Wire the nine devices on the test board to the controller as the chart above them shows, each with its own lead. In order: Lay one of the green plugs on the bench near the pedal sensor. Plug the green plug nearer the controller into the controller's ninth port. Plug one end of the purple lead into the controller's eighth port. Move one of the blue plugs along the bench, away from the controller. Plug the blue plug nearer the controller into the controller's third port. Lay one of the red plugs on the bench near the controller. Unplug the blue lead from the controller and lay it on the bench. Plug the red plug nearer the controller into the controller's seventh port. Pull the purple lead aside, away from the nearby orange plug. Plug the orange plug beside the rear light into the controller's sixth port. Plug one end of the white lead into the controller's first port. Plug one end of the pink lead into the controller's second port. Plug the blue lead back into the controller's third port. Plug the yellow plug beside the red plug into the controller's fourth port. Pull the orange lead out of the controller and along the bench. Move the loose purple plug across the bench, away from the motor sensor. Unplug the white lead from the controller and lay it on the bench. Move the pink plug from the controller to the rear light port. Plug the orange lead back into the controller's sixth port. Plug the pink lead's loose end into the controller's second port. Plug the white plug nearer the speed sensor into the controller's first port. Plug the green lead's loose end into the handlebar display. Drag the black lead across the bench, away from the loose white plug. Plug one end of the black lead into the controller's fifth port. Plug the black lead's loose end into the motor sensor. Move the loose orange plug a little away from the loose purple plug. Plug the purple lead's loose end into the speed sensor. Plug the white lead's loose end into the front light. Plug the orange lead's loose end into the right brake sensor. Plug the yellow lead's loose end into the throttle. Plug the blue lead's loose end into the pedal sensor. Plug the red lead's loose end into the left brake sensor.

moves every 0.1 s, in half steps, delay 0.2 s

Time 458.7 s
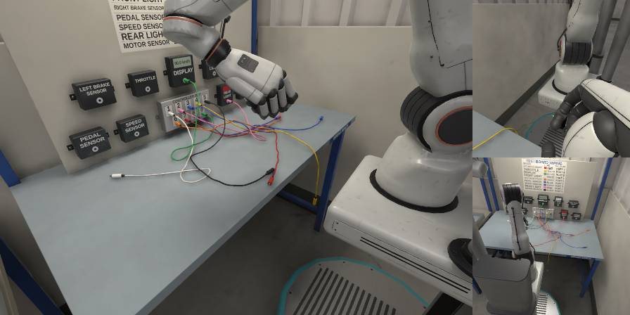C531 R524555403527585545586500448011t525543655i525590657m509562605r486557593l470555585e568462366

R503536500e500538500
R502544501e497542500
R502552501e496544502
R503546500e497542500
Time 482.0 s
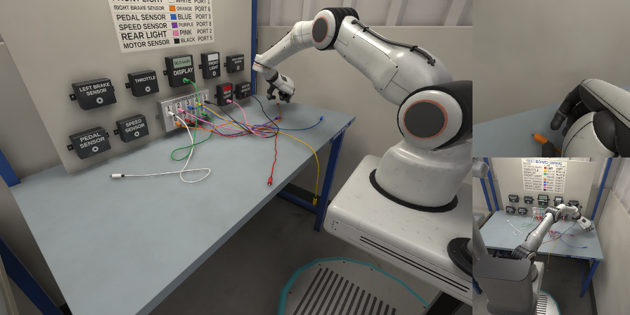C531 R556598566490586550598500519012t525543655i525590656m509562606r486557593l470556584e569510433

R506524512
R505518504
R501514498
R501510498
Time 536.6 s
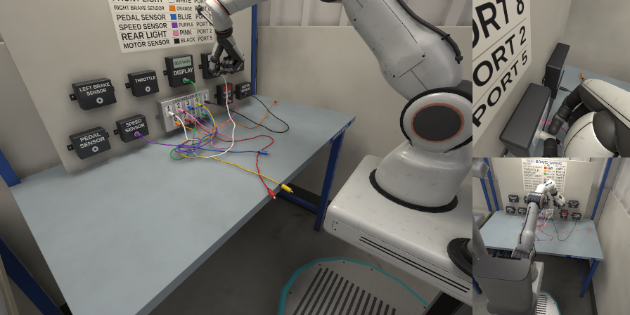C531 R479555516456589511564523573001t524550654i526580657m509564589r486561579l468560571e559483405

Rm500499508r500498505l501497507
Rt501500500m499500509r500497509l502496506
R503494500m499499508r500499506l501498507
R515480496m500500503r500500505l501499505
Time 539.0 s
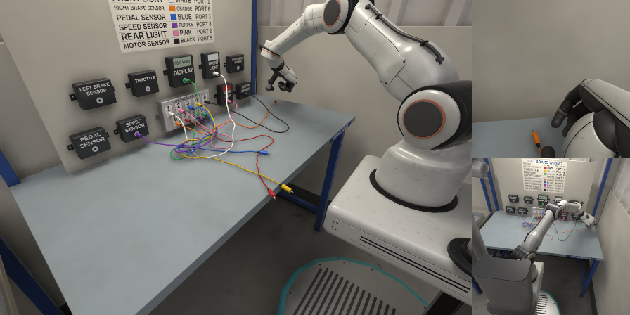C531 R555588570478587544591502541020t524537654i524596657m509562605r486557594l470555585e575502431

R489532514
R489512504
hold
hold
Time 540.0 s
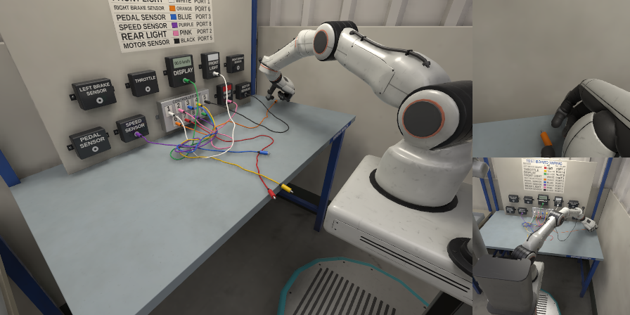C531 R556601577481586547593500538020t524537654i524596657m509562605r486557594l470555585e573517438

R498496496
hold
hold
R501510506500508500500
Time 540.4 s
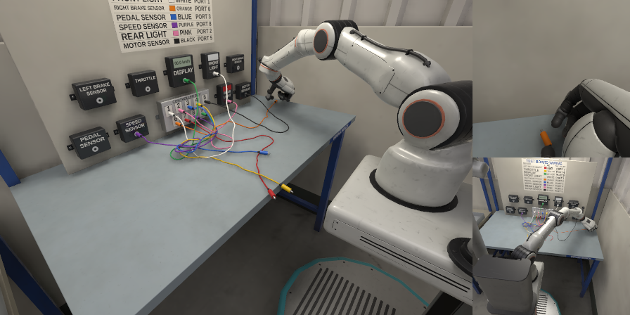C531 R555601577481586547593500538020t524537654i524596657m509562605r486557594l470555585e573517437

R500522513502514501500
R500526510
R499516504
R502508501
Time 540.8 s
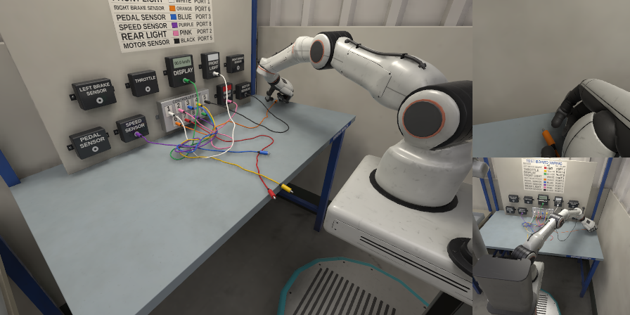C531 R555604579483586549595500532020t524537654i524596657m509562605r486557594l470555585e571524439

R501508498
R501506498
hold
R500502497
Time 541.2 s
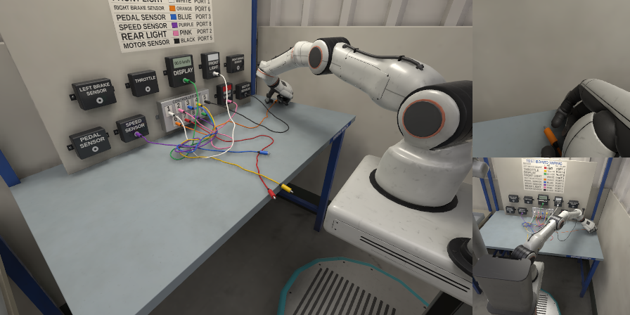C531 R555607580484586549595500532020t524538654i524596656m509562605r486557594l470555585e571528440

Rt501506500i500497500
Rt501508500i501495500
Ri500495500
Rt500502500i500496500
Ri500496501
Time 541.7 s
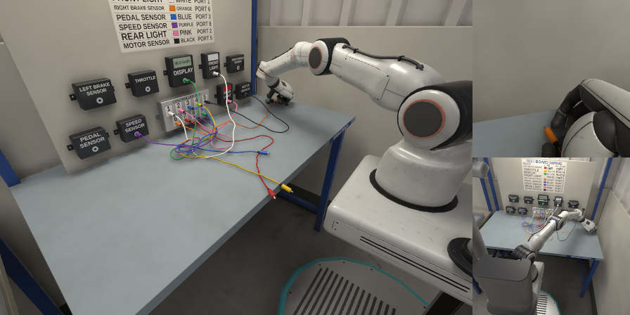C531 R555607580484586549595500532011t525544654i525591656m509562605r486557594l470555585e571528440

Ri500496501
Rt499502501i500496501
Rt500503500i501495500
Rt500504500i501495500
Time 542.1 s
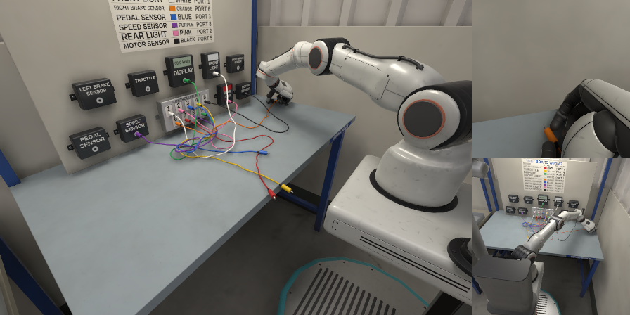C531 R555607580484586549595500532009t525545654i525588657m509562605r486557594l470555585e571528440

Rt500503499i501496498m500500499l500500499
Rt501510496i502490495m500500496r500501496l500501497
Rt502517492i503484491m500500495r500500496l501500496
Rt501516493i502485492m500500495r500500496l501501496
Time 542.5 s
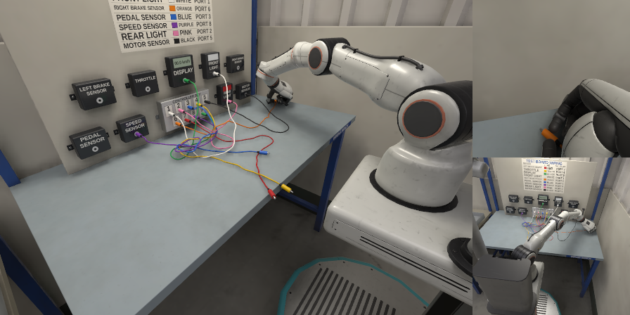C531 R555607580483586549595500532002t525548654i526582656m509562605r486557593l470555584e571528440

Rt501512496i501488495m500500495r500500496l501501496
Rt501508497i502492497m500500496r500501496l501501496
Rt502510496i502490495m500500496r500501496l500501497
Rt502512494i503488493m500500496r500501496l500501497
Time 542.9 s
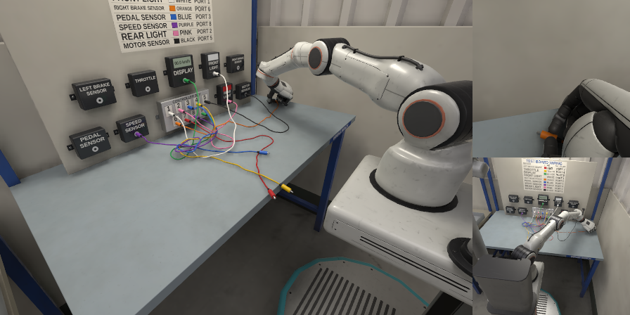C531 R555607580484586549595500532000t525552653i526579655m509562597r486557587l470557579e571528440

Rt502514493i502487492m500500496r500501496l500501497
R501498498t502516492i502485491m500500496r499501496l500501497
R503484492m500501497r499501497l500501497
R506466485t503518492i504483491m500502498r499502498l500501498
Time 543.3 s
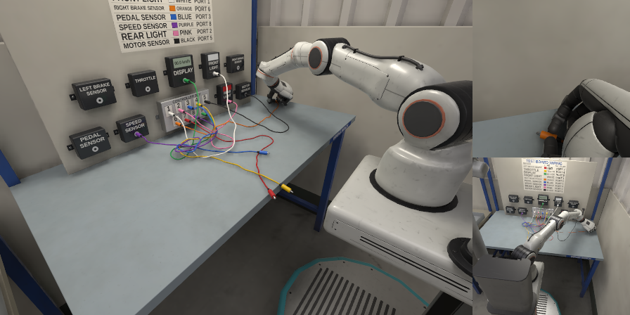C531 R555607580484586549595500532000t525552653i526579655m509562592r486558582l470558575e571528440

R511432476500500500500t503516493i503484492m500502498
R515408466t503518491i504483490r500502499
R517392458
R515390454497496500500
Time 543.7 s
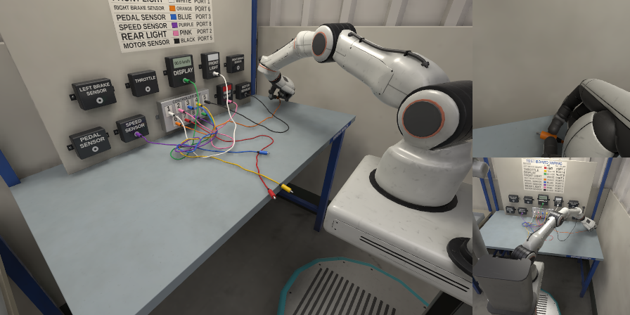C531 R557598576484585549595500532000t524552654i526579656m509564589r485560580l469559572e572519438

R508392449496492502500
R502396444494488505500
R487406433491480506500
R473414425490472507500
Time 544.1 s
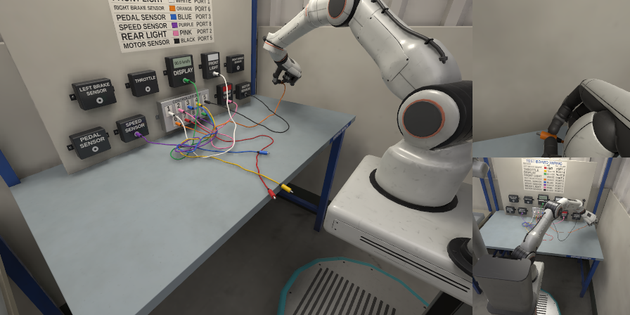C531 R559575566480586548593501536000t524552654i526579656m509564589r486561579l469559572e576495428

R455430419487466510500
R441444419486462512500
R425460427486462512500
R411472439486462512500
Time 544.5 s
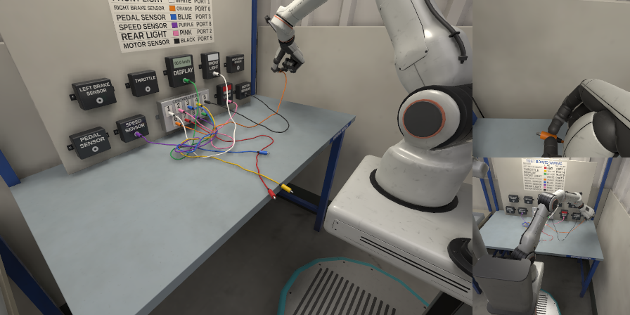C531 R551559550466587536583510554000t524552654i526579656m509564589r486561579l469559572e582477413

R400486463490468510500
R392494487491476508500
R396502510494486505500
R413508520
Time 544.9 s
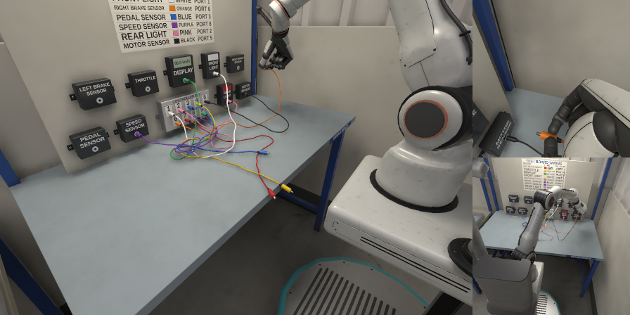C531 R527554538452586518565521573000t524552654i526579656m509564589r486561579l469559572e580473407

R437506518
R462502511
R484498505
hold
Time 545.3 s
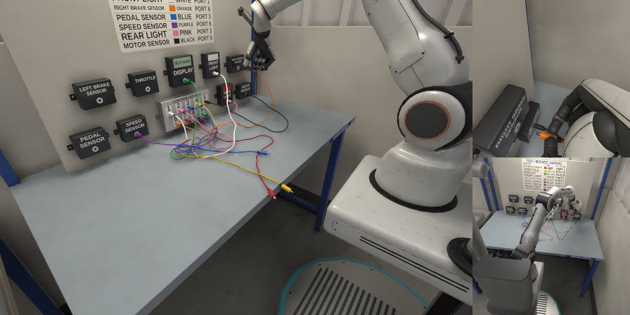C531 R513556542452586516564522574000t524552654i526579656m509564589r486561579l469559572e574480412

Rt504514493i503486492
Rt503510496i502490495m500501498r499501498l500501499
R501498498502500501500t502507497i501493496m500500499
Rr500501499
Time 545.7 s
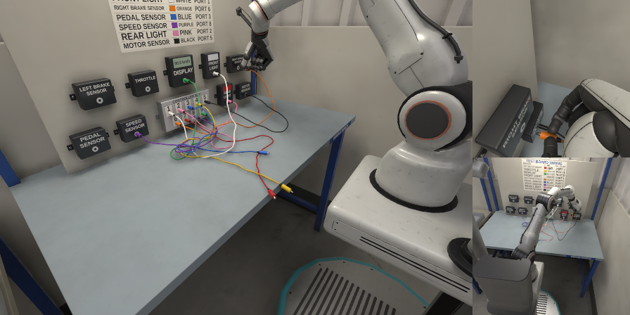C531 R512556542451586516563522574000t525552654i527579656m509564589r486561579l469559572e573481413

Rm500499501r500500501l501499501
R495496504
R487494510498502499500
R483492512497504498500
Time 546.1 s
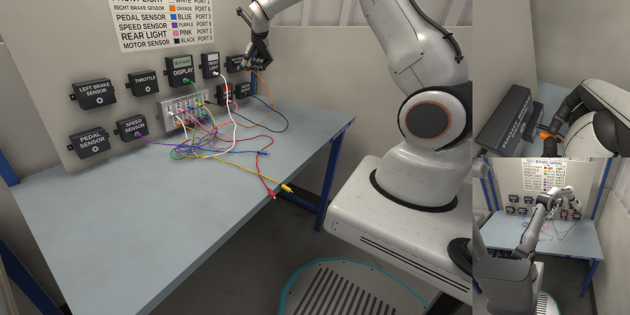C531 R512556543451585516563522574000t525552654i526579656m509564588r486561579l468560572e573481413

R480492513498506499500t502509496i501492495m500500501
R486494509t503511495i502490494
R491496506t503513494i503488493
R495496504500500500500t503514493i503487492
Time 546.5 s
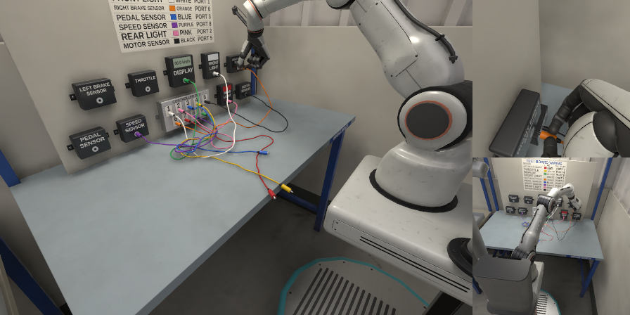C531 R507555546452586517566523572000t525552654i526579656m509564589r486561579l469559572e569487417

R496498502t502510496i501491495m500501499r500501499
R496498502t502507497i500493496
R496496502t503509496i501491495
Rt503511495i502490494
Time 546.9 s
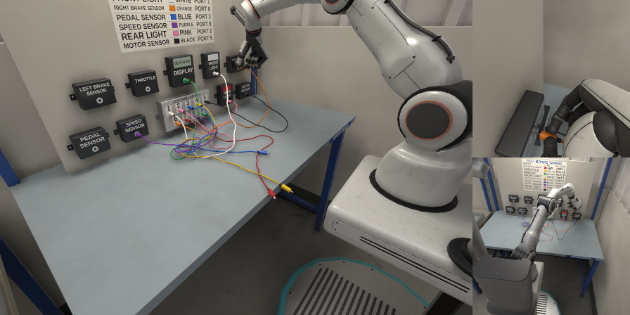C531 R506554547452586516566523572000t524552654i526579656m509564589r486562579l469559572e569488418

Rt503513494i502488493m500499501
Rt504515493i503486492
Rt504517492i503484491
Rt504518491i503483490
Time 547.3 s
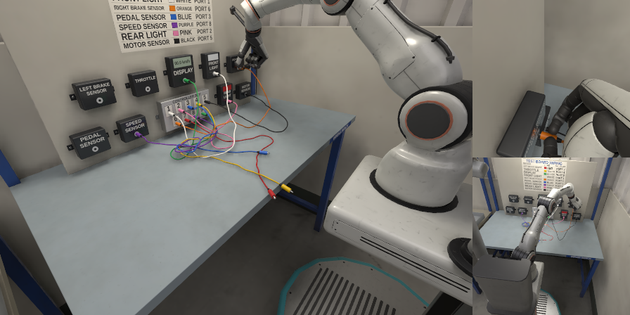C531 R506554547452586516566523572000t524552654i526579656m509564589r486562579l469559572e568489419

hold
R497498500i502482489
Ri496482487
hold
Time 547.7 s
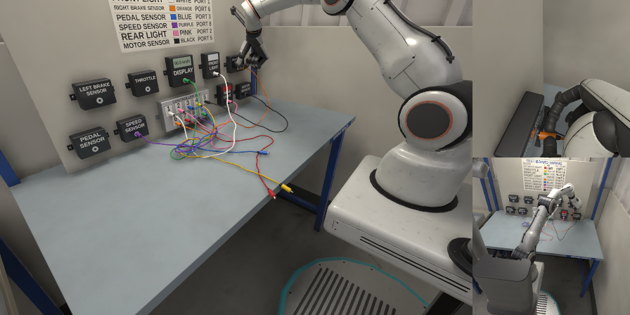C531 R507555547452586516566523571000t525553654i534579657m509564589r486562579l469559572e568489419

R498498499
R494498501500502500500
R492498501t507518491
R490498503501502498500
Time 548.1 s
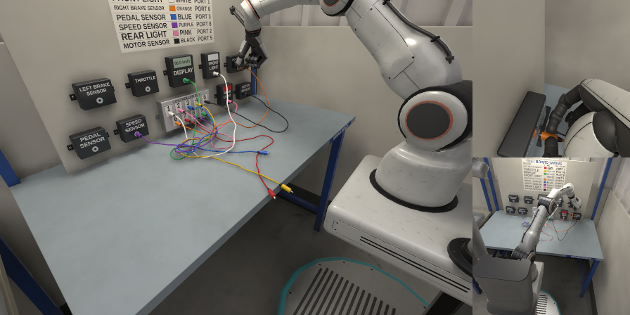C531 R506554548452586517567523571000t523553654i530579657m509564589r486562579l469559572e568490419

R489496504501502498500
R489496504500502500500
R486496505500502500500
R489496504500502500500
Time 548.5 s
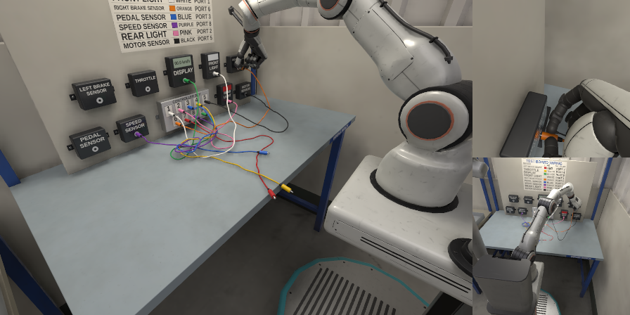C531 R505555548453587518568523570000t523553654i530579657m509564589r486562579l469559572e567491420

R489496504500504500500t503518490i500482489
R488496506
R488496506
hold
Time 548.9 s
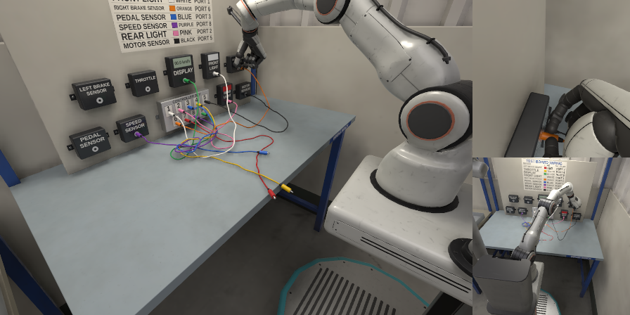C531 R504554549454587518570523568000t521553654i529579657m509564589r486562579l469559572e566494421

R497498500
R501498498500496500500
R502498497500496500500
Rt508517491
